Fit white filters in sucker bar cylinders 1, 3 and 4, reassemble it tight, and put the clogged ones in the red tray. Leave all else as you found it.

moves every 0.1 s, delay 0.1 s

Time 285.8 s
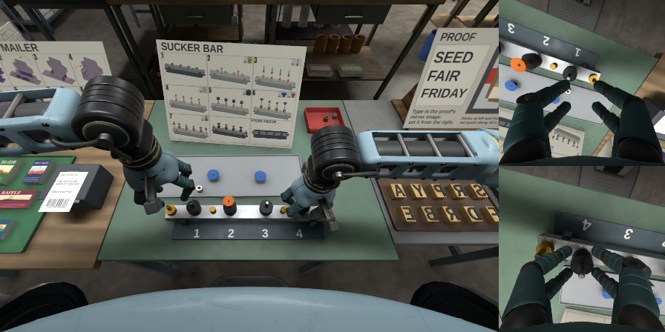C557 R532619298500600500403500477026t519479631i519521631m481522631r481478631e607558286 L457599297500600500405500468032t518524631i519476631m481475631r481524631e384542277 E500557

R500499499500429500500
R500499499500425500500
R500500499500423500500e501493501
R500500499500423500500
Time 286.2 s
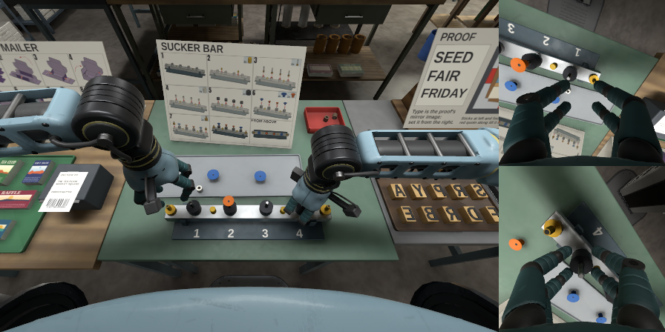C557 R532619298500600500444500417026t519479631i519521631m481522631r481478631e607557286 L457599297500600500405500468032t518524631i519476631m481475631r481524631e384542277 E500557

R500500499500423500500
R500499499500423500500
R500499499500423500500e499492502
R501499499500423500500
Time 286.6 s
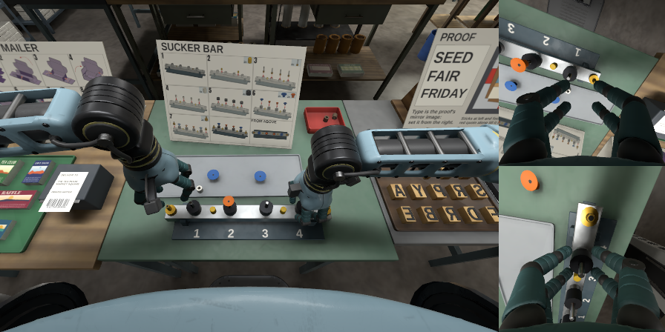C557 R531619298500600500540500408026t519479631i519521631m481522631r481478631e607555286 L457599297500600500405500468032t518524631i519476631m481475631r481524631e384543277 E500557

R501499499500423500500
R500500499500423500500
R500500499500423500500
R500500499500423500500
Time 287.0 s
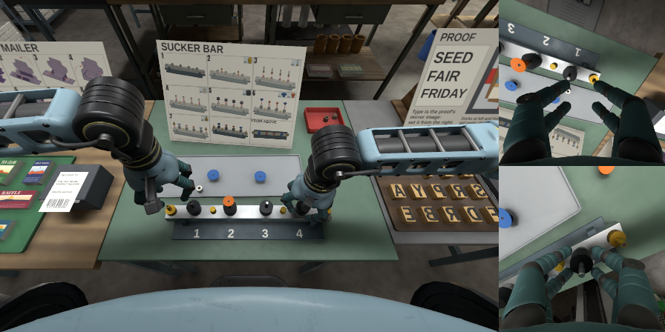C557 R532619298500600500597500474026t519479631i519521631m481522631r481478631e606553287 L457599297500600500405500468032t518524631i519476631m481475631r481524631e384543277 E500557

R500499499500423500500e498493502
R500499499500423500500
R500499499500423500500
R500500499500423501500t499505500i500495500m500495500r500504500
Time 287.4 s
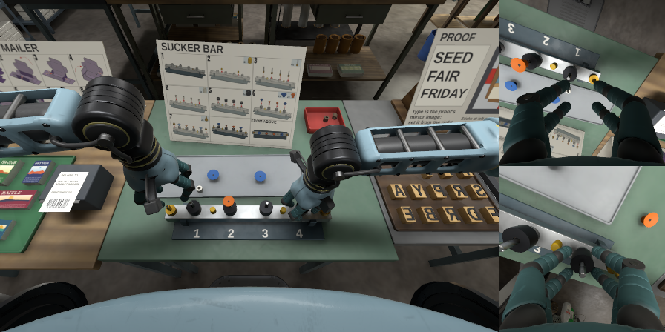C557 R532619298500600500586500550026t519479631i519521631m481522631r481478631e606552287 L457599297500600500405500468032t518524631i519476631m481475631r481524631e384543277 E500557

R500500499500423501500
R501500499500423500500t500505500i500495500m500495500r500504500e499493502
R501499499500423500500t500505500i500495500m500495500r500504500
R500499499500423500500i500496500m500496500r500504500
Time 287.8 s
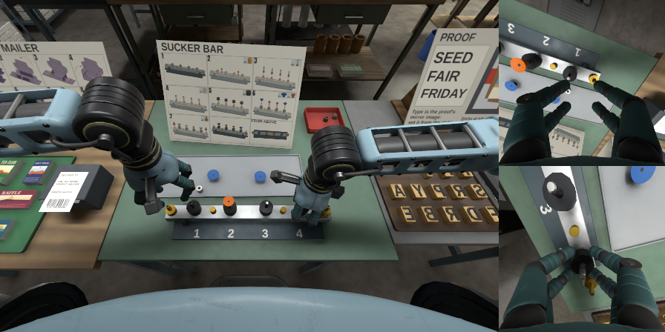C557 R532619298500600500503500600017t518484631i519517631m481517631r481482631e606550287 L457599297500600500405500468032t518524631i519476631m481475631r481524631e384543277 E500557

R500499499500423500500t500501500i500499500m500499500r500502500
R500500499500450500500t500503498i500494497m500494497r500505498
R500500499500497500500t500506497i500488495m500489495r500511496
R500500499500541500500t500509496i500485493m500485493r500514494e499502501
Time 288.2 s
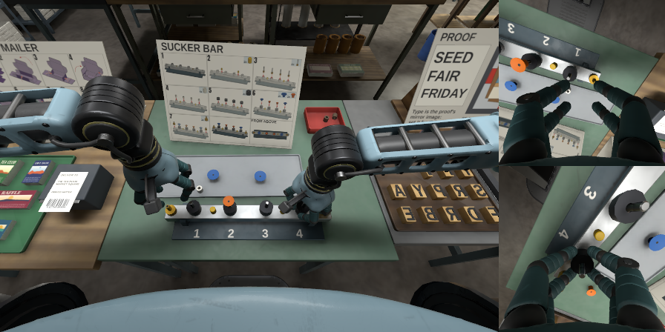C557 R532619298500600500436500577012t519487631i519515631m481515631r481485631e606549287 L457599297500600500405500468032t518524631i519476631m481475631r481524631e384542276 E500557

R500499498500566500500t500505498i500491497m500491497r500508497
R500499498500575500500t500505498i500491496m500490496r500508496
R500499498500577500500t500506498i500490496m500489496r500510496e500503500
R500499498500577500500i500488494m500487494r500511495
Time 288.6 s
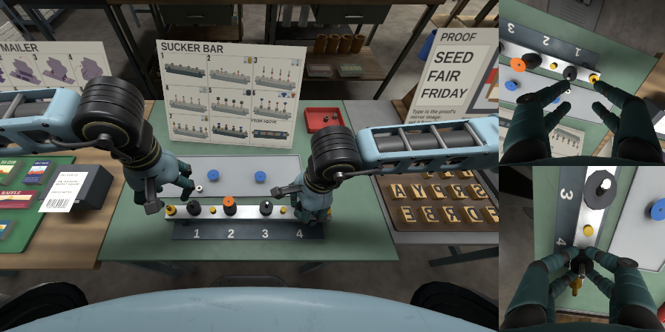C557 R532619297500600500489500599007t519489630i519512630m481513630r481488630e606550287 L457599297500600500405500468032t518524631i519476631m481475631r481524631e384542276 E500557

R500499498500577500500t499506497
R500499498500577500500t499507497i500486494m500486494r500512495
R500499498500577500500i500487495e501504499
R500499498500577500500
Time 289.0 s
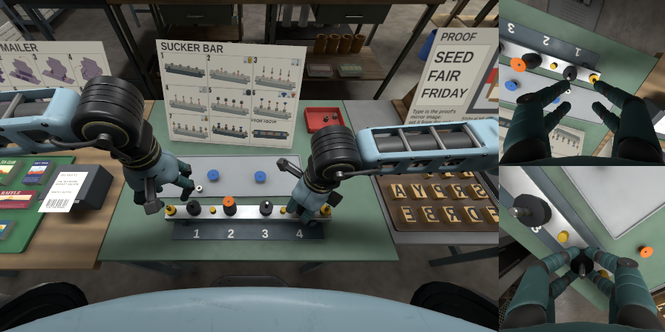C557 R531619297500600500571500570006t519489629i519511629m481512630r481488629e606551287 L457599297500600500405500468032t518524631i519476631m481475631r481524631e384542276 E500557

R500499498501577500500
R500499498500577500500
R500499498500577500500e501504499
R500499498500577500500
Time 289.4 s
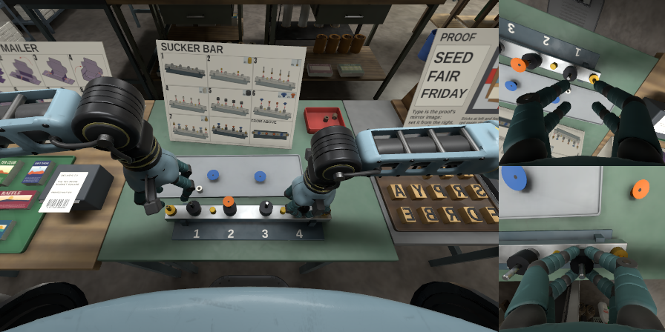C557 R531620298500600500599500488006t519489629i519511630m481512630r481488629e606554286 L457599297500600500405500468032t518524631i519476631m481475631r481524631e384543276 E500557

R500499498500577499500
R500499498500577499500
R500499498500577500500e501504499
R500499498500577500500
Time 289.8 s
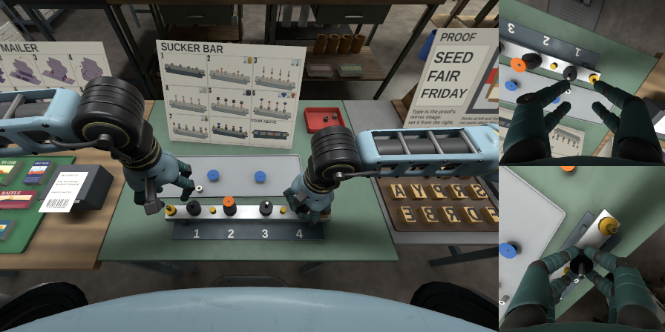C557 R532620297500600500543500410006t519489629i519511630m481511630r481488630e607556286 L457599297500600500405500468032t518524631i519476631m481475631r481524631e384543276 E500557

R500499498500577500500
R500499499500578500500
R500499499500578500500e499503500
R500499499500577500500t500504499i500494498m500494498r500506498
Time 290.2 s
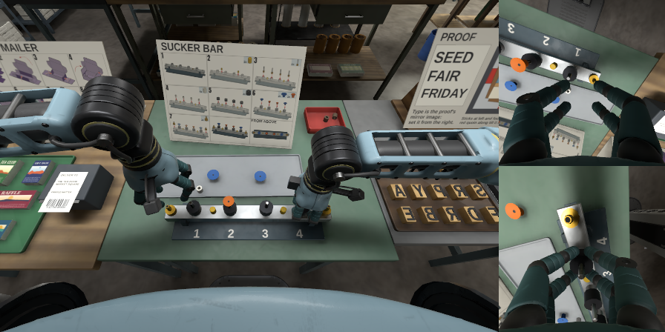C557 R532620297500600500467500406005t519489629i519511630m481511630r481488630e607557285 L457599297500600500405500468032t518524631i519476631m481475631r481524631e384542276 E500557

R500499499500577500500t500499500i500499500m500499500r500499500
R500499498500564500500t500498500i500502500m500502500r500498500
R501499499500540500500t500496500i500504500m500504500r500496500
Rt500493500i500508500m500507500r500494500
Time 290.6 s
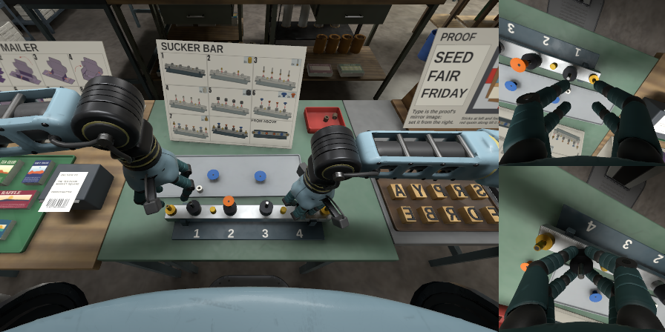C557 R531619298500600500406500465009t519487630i519512630m481513630r481486630e607558285 L457599297500600500405500468032t518524631i519476631m481475631r481524631e384542276 E500557

Rt499492501i500509501m500508501r500492501
R500500498500501500500i500509501m500508501r500493501
Ri500504501m500504501r500497501
hold
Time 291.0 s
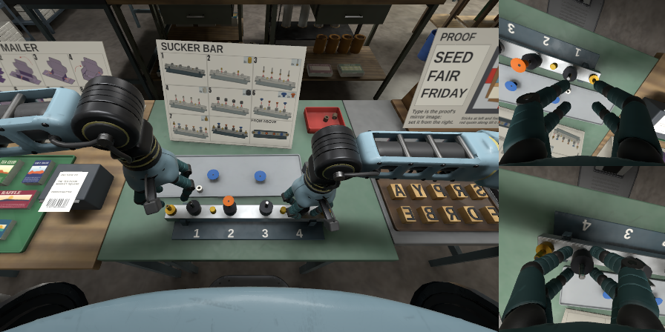C557 R532619298500600500402500480026t518479631i519521631m481521631r481478631e607559285 L457599297500600500405500468032t518524631i519476631m481475631r481524631e384542277 E500557

R500499500500496500500
R500499499500475500500m500499500
R500499499500451500500
R500500499500434500500e499494502
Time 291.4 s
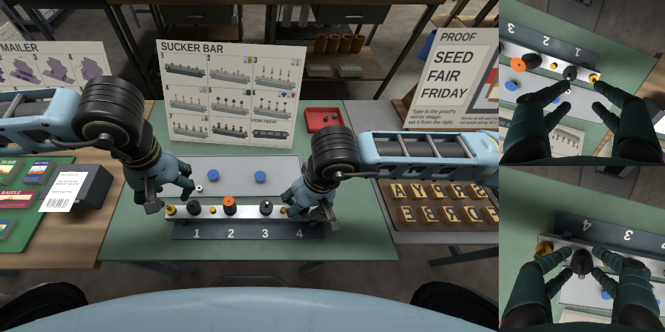C557 R532619298500600500404500472027t518479631i519522631m481522631r481478631e607559285 L457599297500600500405500468032t518524631i519476631m481475631r481524631e384542276 E500557

R500500499500427500500
R500500499500424500500
R500499499500424500500
R500499499500423500500e499493502
